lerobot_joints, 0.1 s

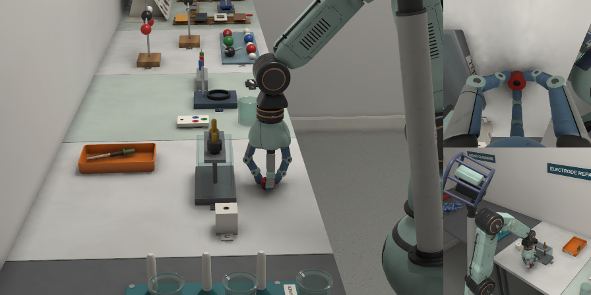R joints -34 0 129 -9 42 -147, 270 187 18, 0 1 -100, -99 -13 0, 26, tips 0 -21 146, 18 10 146, -20 11 146. Torso joints 150. Base. Camera -434 1325 706, 54 -73 -41, -81 -59 -1
{"j1.pos": -34.1, "j2.pos": -0.3, "j3.pos": 128.6, "j4.pos": -9.2, "j5.pos": 42.3, "j6.pos": -147.0, "grip.pos": 19, "thumb_x.pos": 0.0, "thumb_y.pos": -20.6, "thumb_z.pos": 146.0, "index_x.pos": 17.6, "index_y.pos": 10.2, "index_z.pos": 146.1, "middle_x.pos": -19.6, "middle_y.pos": 11.1, "middle_z.pos": 145.8, "t1.pos": 150.4, "forward.pos": 0.0, "left.pos": 0.0, "turn_left.pos": 0.0}

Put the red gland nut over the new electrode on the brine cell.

{"j1.pos": -34.3, "j2.pos": -1.3, "j3.pos": 128.0, "j4.pos": -9.0, "j5.pos": 43.8, "j6.pos": -147.2, "grip.pos": 8, "thumb_x.pos": 0.0, "thumb_y.pos": -14.5, "thumb_z.pos": 143.4, "index_x.pos": 9.5, "index_y.pos": 5.7, "index_z.pos": 142.6, "middle_x.pos": -12.1, "middle_y.pos": 7.1, "middle_z.pos": 142.5, "t1.pos": 150.4, "forward.pos": -0.2, "left.pos": 0.1, "turn_left.pos": 0.0}
